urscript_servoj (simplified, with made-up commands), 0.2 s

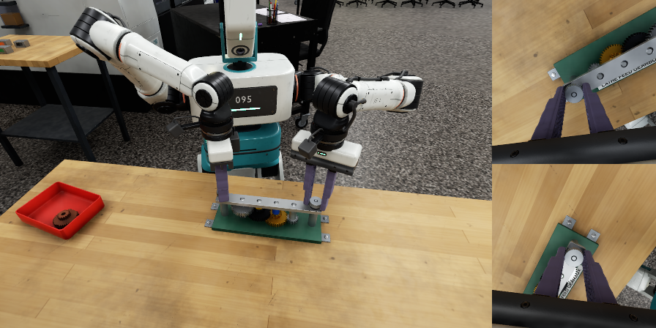R joints 143 17 -127 99 -41 74 143, 414 -85 92, 0 0 -100, -100 -5 0, 29. L joints 106 28 -84 86 104 -104 -157, 480 129 93, 0 0 -100, -60 -80 0, 28. Torso joints 216. Base. Camera 923 -80 568, -79 8 -61, 12 99 -2
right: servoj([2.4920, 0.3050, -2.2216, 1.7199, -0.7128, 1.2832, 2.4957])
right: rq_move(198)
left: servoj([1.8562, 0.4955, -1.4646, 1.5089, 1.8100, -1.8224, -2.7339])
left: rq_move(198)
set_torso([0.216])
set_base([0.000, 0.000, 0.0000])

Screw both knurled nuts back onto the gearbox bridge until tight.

right: servoj([2.4911, 0.3038, -2.2234, 1.7161, -0.7117, 1.2832, 2.5034])
right: rq_move(156)
left: servoj([1.8543, 0.4973, -1.4649, 1.5113, 1.8092, -1.8197, -2.7370])
left: rq_move(155)
set_base([0.000, 0.000, -0.0002])
